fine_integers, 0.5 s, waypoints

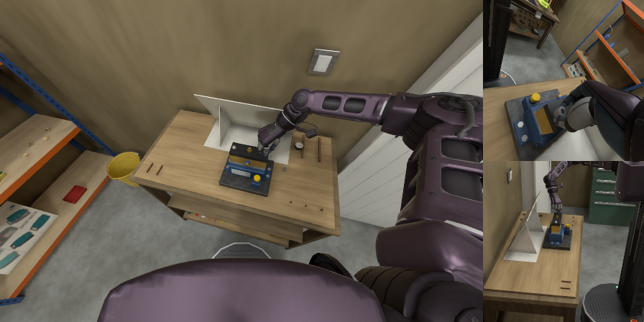R 459 -90 193, 0 0 -100, -29 96 0, 4, tips 13 30 104, 13 55 105, 5 36 59, -8 34 52, -17 33 48. Base. Head 0 57. Camera 122 -2 655, 54 0 -84, 0 -100 0
45921,-9049,19267,4664,-31048,52,369,1274,2957,10398,1349,5538,10498,546,3634,5902,-785,3374,5221,-1733,3299,4761,0,0,0,6,9975

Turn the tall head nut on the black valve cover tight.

45819,-9021,19236,-6750,-30680,135,0,1397,4084,10002,1484,4353,10162,549,3639,5435,-882,3378,4897,-1734,3346,4441,2,8,1,-9,9967
